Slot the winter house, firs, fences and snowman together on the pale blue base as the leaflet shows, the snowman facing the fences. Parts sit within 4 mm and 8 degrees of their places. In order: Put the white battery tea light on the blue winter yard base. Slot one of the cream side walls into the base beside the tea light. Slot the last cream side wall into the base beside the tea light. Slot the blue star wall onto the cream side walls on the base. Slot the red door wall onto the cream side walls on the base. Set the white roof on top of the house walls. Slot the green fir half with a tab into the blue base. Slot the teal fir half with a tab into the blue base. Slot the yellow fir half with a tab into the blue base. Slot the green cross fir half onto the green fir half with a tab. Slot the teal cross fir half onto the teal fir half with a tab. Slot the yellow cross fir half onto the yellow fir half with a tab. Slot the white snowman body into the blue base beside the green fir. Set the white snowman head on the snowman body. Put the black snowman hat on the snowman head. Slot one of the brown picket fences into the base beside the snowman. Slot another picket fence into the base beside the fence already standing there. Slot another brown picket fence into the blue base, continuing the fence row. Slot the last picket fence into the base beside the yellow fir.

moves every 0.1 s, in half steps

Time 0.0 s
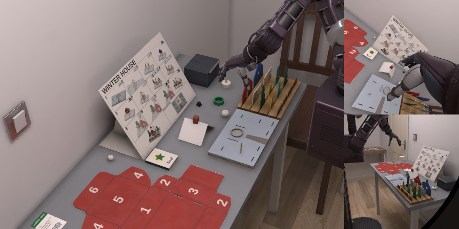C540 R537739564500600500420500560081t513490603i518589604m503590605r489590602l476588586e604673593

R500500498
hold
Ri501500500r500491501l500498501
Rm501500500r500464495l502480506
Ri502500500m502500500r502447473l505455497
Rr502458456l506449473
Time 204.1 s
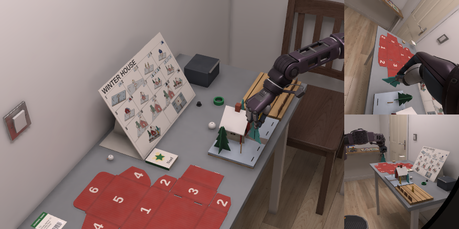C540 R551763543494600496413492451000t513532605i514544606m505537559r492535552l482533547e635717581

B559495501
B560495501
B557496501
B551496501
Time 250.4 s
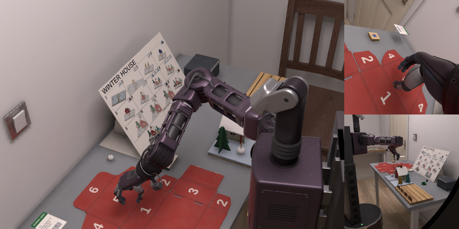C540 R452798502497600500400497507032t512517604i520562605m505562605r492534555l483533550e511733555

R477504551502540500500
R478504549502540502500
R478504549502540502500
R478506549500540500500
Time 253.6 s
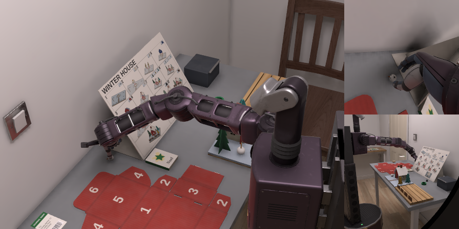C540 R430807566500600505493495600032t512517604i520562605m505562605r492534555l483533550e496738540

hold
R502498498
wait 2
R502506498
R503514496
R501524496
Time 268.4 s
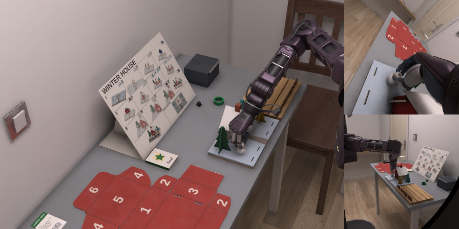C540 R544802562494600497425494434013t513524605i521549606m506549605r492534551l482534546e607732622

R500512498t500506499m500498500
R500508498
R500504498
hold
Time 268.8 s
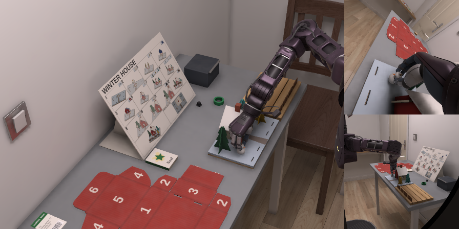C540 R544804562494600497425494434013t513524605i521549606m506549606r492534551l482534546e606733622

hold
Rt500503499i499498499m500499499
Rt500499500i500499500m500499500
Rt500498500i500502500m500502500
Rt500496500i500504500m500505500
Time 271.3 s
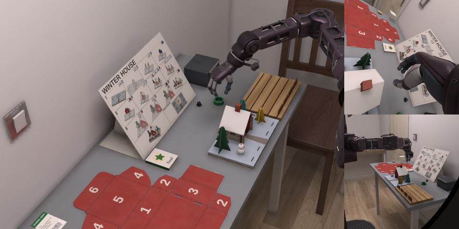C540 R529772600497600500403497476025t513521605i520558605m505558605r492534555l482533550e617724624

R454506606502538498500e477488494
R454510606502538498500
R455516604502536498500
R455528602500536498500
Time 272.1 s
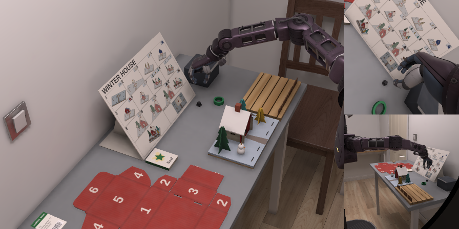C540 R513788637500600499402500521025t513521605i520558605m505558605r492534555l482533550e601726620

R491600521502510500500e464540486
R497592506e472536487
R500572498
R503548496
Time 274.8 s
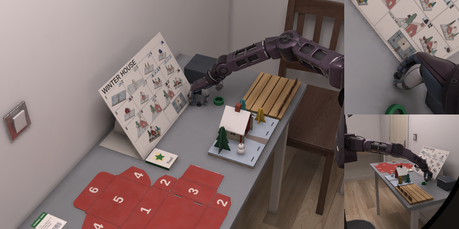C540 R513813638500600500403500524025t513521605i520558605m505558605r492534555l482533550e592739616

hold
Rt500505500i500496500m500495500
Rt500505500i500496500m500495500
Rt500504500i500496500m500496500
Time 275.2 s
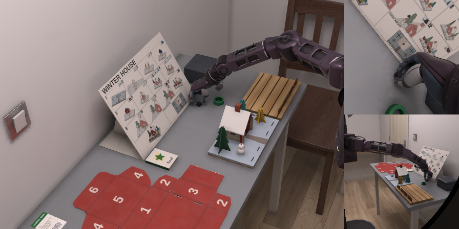C540 R513813638500600500403500524014t513526605i520553605m505553605r492534555l482533550e592739616

Rt500505500i500495500m500495500
Rt500505500i500495500m500495500
Rt499500500i500495500m501500500
Rt500504498i500499499m500499499
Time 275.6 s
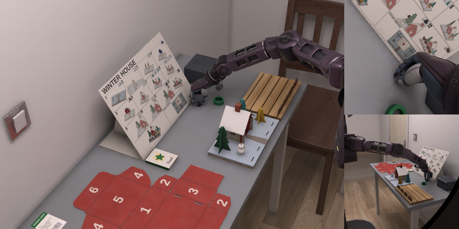C540 R513813638500600500403500524009t513528605i520549606m505550606r492534555l482533550e592739616

Rt500505498r500500498l500500499
Rl500500498
Rm500498499r500500498
hold
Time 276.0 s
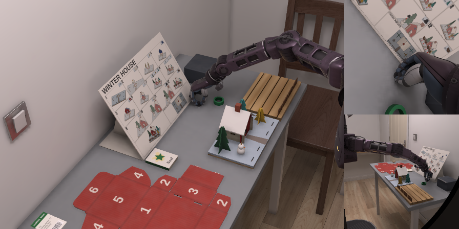C540 R513813638500600500403500524009t513529604i520550605m505550605r492534554l482533548e592739616

R500494498
R500490498
R500482498
R503476496
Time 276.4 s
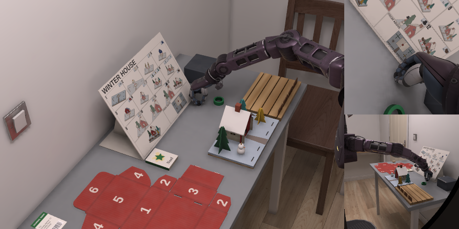C540 R512812639500600500403500524009t513529604i520550605m505550605r492534553l482533548e592739616

R503476496
R502482498
R500490498
hold
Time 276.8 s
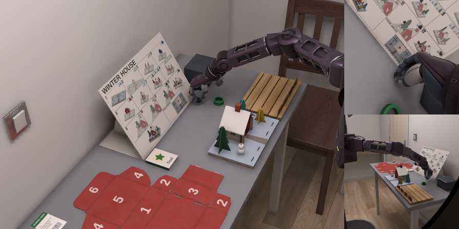C540 R512808639500600500403500524009t513529604i520550605m505550605r492534553l482533548e593737617

R503498496t501504499r500500499
R503498496
hold
R500494498
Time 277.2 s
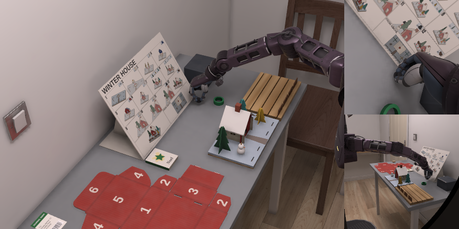C540 R513808638500600500403500524009t513529604i520550605m505550605r492534552l482533548e594737617

R500490498
R503480496
R503468496
R502464498
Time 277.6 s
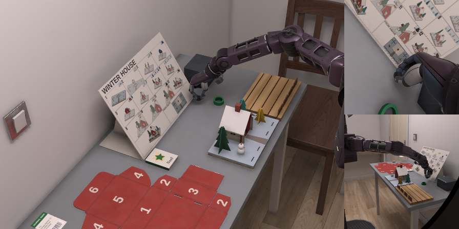C540 R513805638500600500403500524009t513529604i520550605m505550605r492534552l482533548e595735617

R502470498
R500480498
hold
R501496496
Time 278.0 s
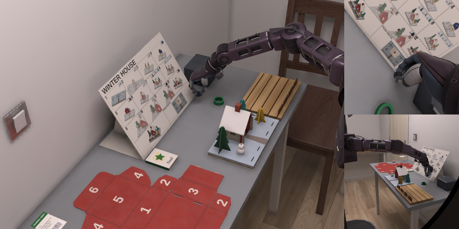C540 R513801639500600500403500524009t513529604i520550605m505550605r492534552l482533548e596733618

Re498494500
hold
hold
hold
B500500499
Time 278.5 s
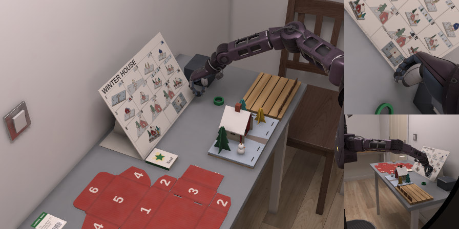C540 R513801638500600500403500524009t513529604i520550605m505550605r492534552l482533548e595732618

B495501490
B486503474
B476505457
B468507444
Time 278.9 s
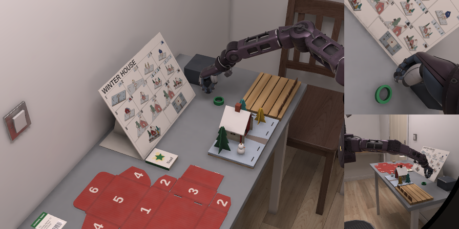C540 R527801645500600500405500531009t513529604i521550605m505550605r492534552l482533548e609732618

B465508438
B466508438
B470507445
B476505457
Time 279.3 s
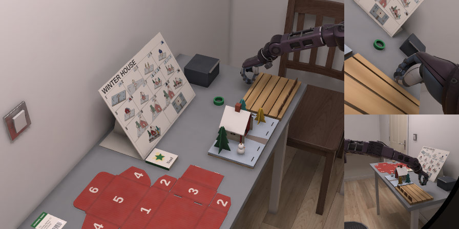C540 R568801655500600500412500548009t513529604i521550605m505550605r492534552l482533548e643732615

B486503475
hold
hold
hold
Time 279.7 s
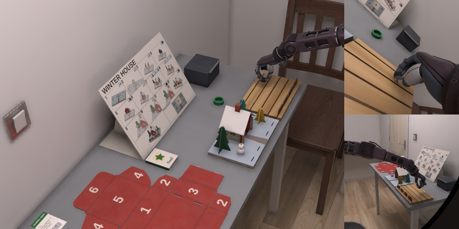C540 R578801657500600500414500551009t513529604i521550605m505550605r492534552l482533548e651732613

hold
hold
hold
hold
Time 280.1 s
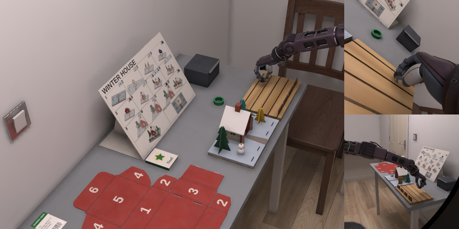C540 R578801657500600500414500551009t513529604i521550605m505550605r492534552l482533548e651732613

hold
R500490498
R501478496
R499460494
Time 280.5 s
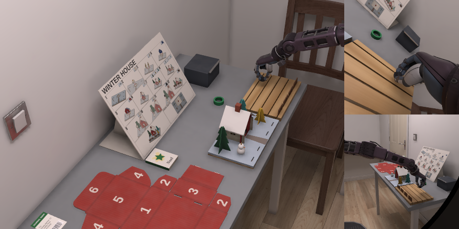C540 R578799657500600500414500551009t513529604i521550605m505550605r492534552l482533548e652731613

R498446488
R494428475500498500500
R488420460500496500500
R480424438500492498500
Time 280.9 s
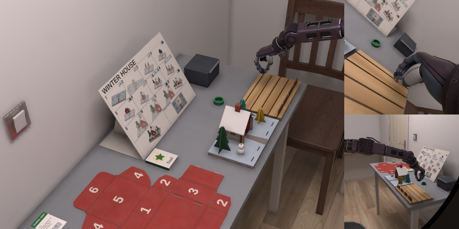C540 R577786653500600500414500550009t513529604i521550605m505550605r492534552l482533548e655725613

R475436421500492498500e509464497
R469452406500490498500e501466496
R464466397500490500500e495470495
R463478391500490500500
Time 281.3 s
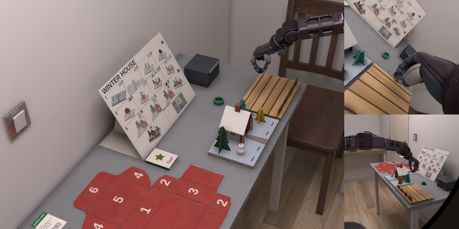C540 R570776635501600501410500545009t513529604i520550605m505550605r492534552l482533548e656719612

R464488389500490498500
R464492389500490498500
R461492390500490498500e459478489
R461492390500490500500
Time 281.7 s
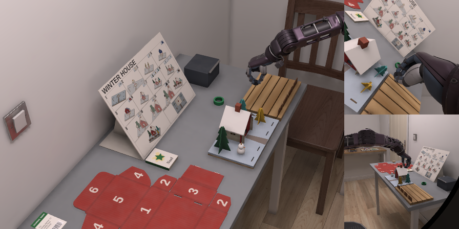C540 R563774613501600502408501538009t513529604i520550605m505550605r492534552l482533548e649715611

R464492389500490500500
R464492389500492500500
R464494389500492498500e437480477
R464502389500490498500e432484473
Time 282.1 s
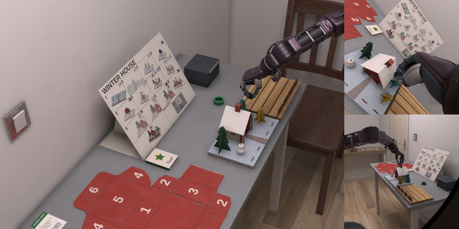C540 R555772591502600502406501533009t513529604i520550605m505550605r492534552l482533548e637711607

R463510391500490498500e428490468
R464524397500490500500e427502466
R467540405500492500500e429514466
R474560423500494500500e438530472
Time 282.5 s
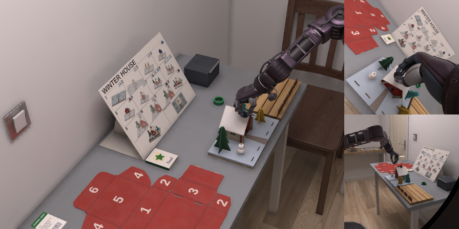C540 R548777570503600503404502526009t513529604i521550605m505550605r492534552l482533548e622711600

R483574444500494500500e449544477
R491576468e467548489
R497570483e477546492
R499550494
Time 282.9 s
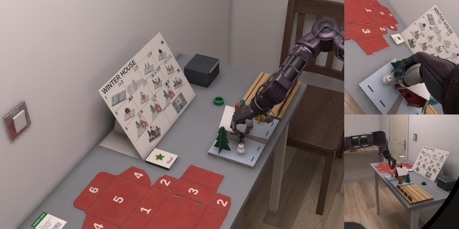C540 R545792563503600503403502524009t513529604i521550605m505550605r492534552l482533548e614720597

R501532496
hold
R502504498
hold
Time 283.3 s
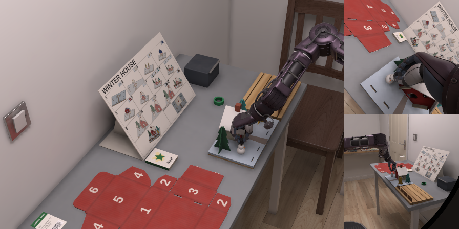C540 R545796562503600503403502524009t513529604i520550605m505550605r492534552l482533548e613723596

hold
R500498498
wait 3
R501500496
R501502496
R501504496
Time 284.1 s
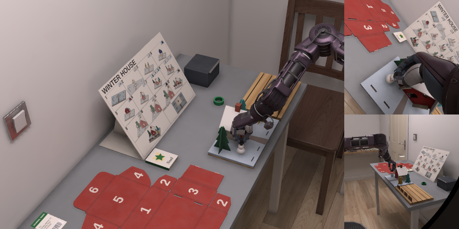C540 R545797562503600503403502524009t513529604i520550605m505550605r492534552l482533548e613723596

R500504498
R500504498
R500504498
R500506498
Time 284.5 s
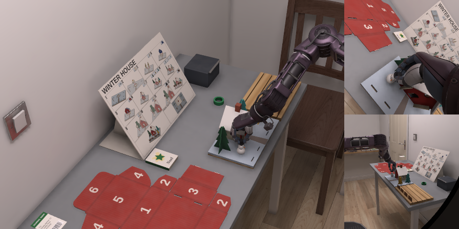C540 R545798562503600503403502524009t513529604i520550605m505550605r492534552l482533548e613724596

R500508498
R500508498
hold
hold
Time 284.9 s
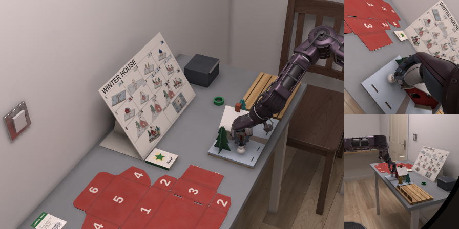C540 R545799563503600503403502524009t513529604i520550605m505550605r492534552l482533548e613725596

hold
Rt500502500
Rt500499500i500499500m500499500
Rt500498500i500502500m500502500
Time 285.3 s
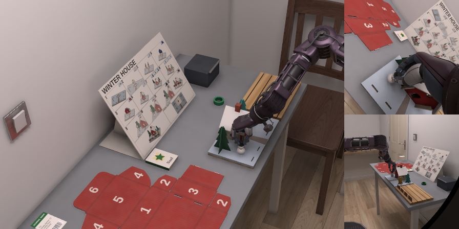C540 R545799562503600503403502524010t513528605i521550605m505550605r492534552l482533548e613725596

Rt500496500i500505500m500505500
Rt500493500i500508500m500508500r500500501l500500501
Rr500500502
Rl500500501
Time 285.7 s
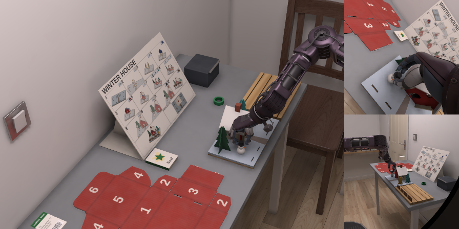C540 R545799562503600503403502524024t513521605i521557605m505558605r492534554l482533549e613725596

Rr500500502l501500501
Ri499500500
hold
R500496498l500500501
R500492498
R502480498t500505500i500496500m500495500
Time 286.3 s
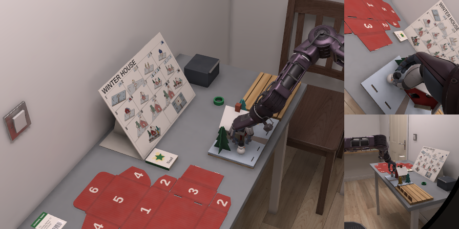C540 R545798562503600503403502524025t513521605i520558605m505558605r492534555l482533550e613725596

R502466498
R504452501i500496500m500495500
R509440508500502500500t500504499i500499500m500498499l500500499e519458507
R521434522500504502500i500499500m500499499r500500499l500500498e536452516
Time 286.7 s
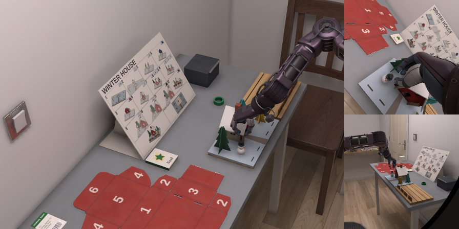C540 R546788564502600503403502525014t513526604i520554605m505553605r492534555l482533550e615719597

R534432540500508502500t499500500m500499500r500500501l501500500
R549442557500510502500m500500501l500500501
R560456569499510504500r500500501
R565472575501510504500
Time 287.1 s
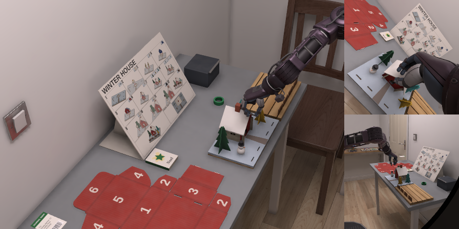C540 R556778576500600502405499531014t512526605i520553605m505553606r492534556l482533550e629713604

R568484582501512504500e599500537
R568492582500512502500
R568498580500510502500
R568504582502510502500
